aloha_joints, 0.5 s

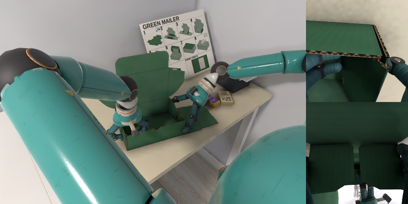R joints 68 82 -56 111 -62 39 36, 490 -166 29, 15 72 -67, -98 21 0, 126, tips 0 -82 142, 12 69 149, -12 77 145. L joints 137 41 -120 99 -75 45 149, 523 27 27, 15 -10 -98, 31 95 -5, 44, tips 0 32 130, 12 -29 130, -12 -29 130. Torso joints 386. Base. Camera 62 297 617, 60 -49 -64, -62 -78 2
[2.390, 0.714, -2.099, 1.730, -1.317, 0.778, 2.607, 0.35, 0.000, 0.032, 0.130, 0.012, -0.029, 0.130, -0.012, -0.029, 0.130, 1.184, 1.439, -0.974, 1.934, -1.078, 0.685, 0.634, 1.00, 0.000, -0.082, 0.142, 0.012, 0.069, 0.149, -0.012, 0.077, 0.145, 0.386, 0.000, 0.000, 0.000]

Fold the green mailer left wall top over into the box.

[2.429, 0.708, -2.196, 1.837, -1.570, 0.647, 2.864, 0.27, 0.000, 0.026, 0.128, 0.012, -0.025, 0.130, -0.012, -0.023, 0.130, 1.184, 1.438, -0.975, 1.933, -1.078, 0.686, 0.634, 1.00, 0.000, -0.084, 0.141, 0.012, 0.067, 0.150, -0.012, 0.075, 0.146, 0.386, 0.000, 0.000, 0.000]
